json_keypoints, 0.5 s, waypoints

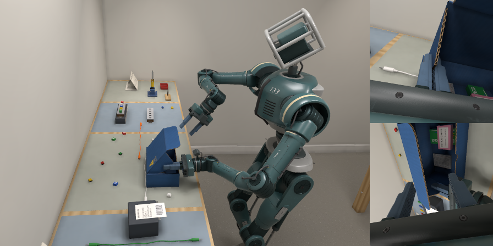R 470 -35 235, 64 7 -76, -76 -9 -64, 56. L 574 85 111, 100 -1 -3, -1 -100 1, 2. Base. Camera 676 1174 906, -14 -88 -46, -99 13 6
{"right": {"points": [393.1, -43.5, 326.4, 498.9, -31.2, 259.3, 440.9, -38.3, 210.0]}, "left": {"points": [454.0, 85.8, 114.2, 573.9, 73.8, 111.2, 574.0, 95.9, 111.0]}, "base": [0.0, 0.0, 0.000]}

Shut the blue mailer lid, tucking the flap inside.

{"right": {"points": [487.0, -20.0, 361.6, 565.6, -19.3, 263.2, 494.3, -19.6, 235.9]}, "left": {"points": [453.9, 85.8, 114.3, 573.8, 74.6, 111.3, 574.0, 95.0, 111.1]}, "base": [-0.1, 0.0, 0.000]}
